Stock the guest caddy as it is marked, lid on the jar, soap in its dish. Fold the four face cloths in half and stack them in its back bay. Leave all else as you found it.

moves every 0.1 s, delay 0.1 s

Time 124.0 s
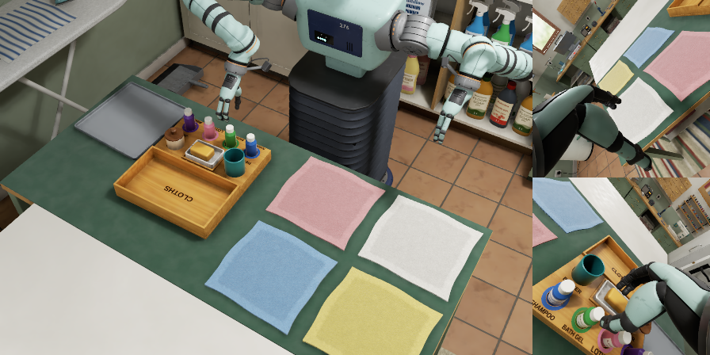C548 R472793567500600500448500415046t513510604i518569605m504568605e440735646 L615777531500600500553500585080t513510603i518411604m503411605e679771588

B499565498
B499563498
B499558498
B499553498
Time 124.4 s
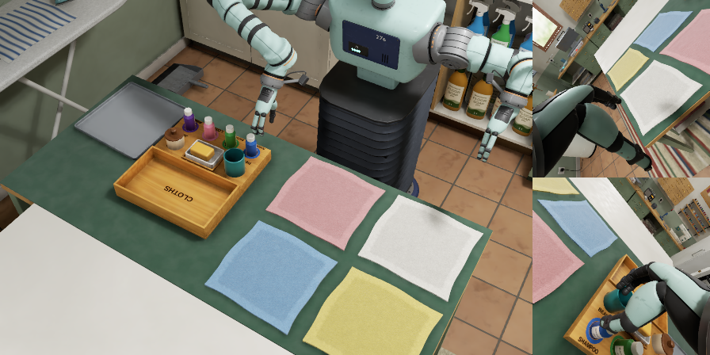C548 R496793552500600500447500415046t513510604i518569605m504568605e464735632 L638777516500600500554500584080t513510603i518411604m503411605e702770572

B499546498
B499538498
B499529499
B500519500
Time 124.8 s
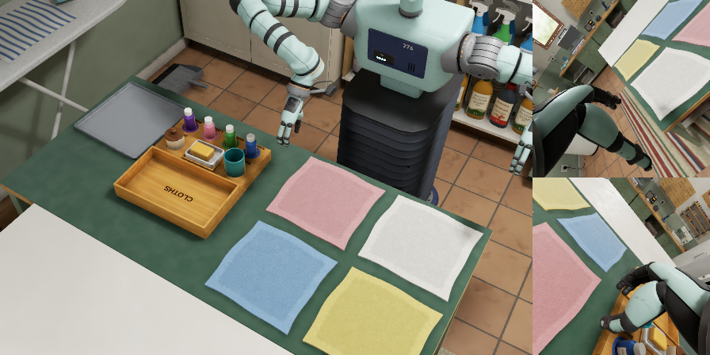C548 R511793544500600500447500415046t513510604i518569605m504568605e479735624 L653777506500600500554500584080t513510603i518411604m503411605e717770563

B500510500
hold
hold
hold
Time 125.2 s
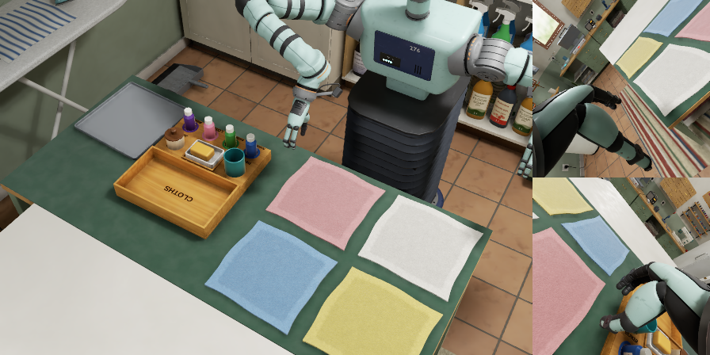C548 R512793543500600500447500415046t513510604i518569605m504568605e481735623 L654777505500600500555500584080t513510603i518411604m503411605e719770561

hold
hold
hold
hold
